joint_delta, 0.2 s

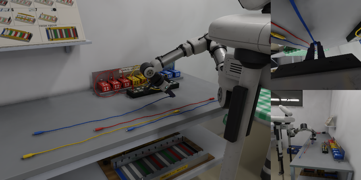R joints 39 118 -104 120 101 -109 -7, 624 -25 59, -7 -70 -71, 99 -15 5, 11. Torso joints 573. Base. Camera -209 723 511, 79 -49 -36, -52 -85 0

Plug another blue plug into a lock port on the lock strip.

R572511586474514506484489
